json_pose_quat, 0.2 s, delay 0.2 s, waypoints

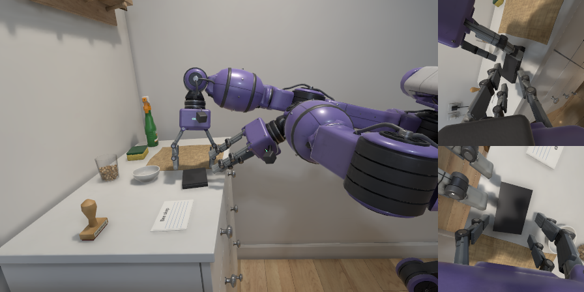R 878 -128 44, 9 20 -98, 97 19 13, 94. L 790 -87 56, 87 -9 -48, -45 -55 -71, 31. Camera 717 604 318, 10 -95 -29, -99 -8 -8
{"right": {"position": [0.878, -0.128, 0.044], "rotation": [0.028, -0.629, -0.770, -0.107], "gripper": 0.094}, "left": {"position": [0.790, -0.087, 0.056], "rotation": [0.207, -0.747, 0.428, -0.464], "gripper": 0.031}}

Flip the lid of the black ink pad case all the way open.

{"right": {"position": [0.875, -0.124, 0.038], "rotation": [0.019, -0.634, -0.769, -0.086]}, "left": {"position": [0.795, -0.081, 0.054]}}
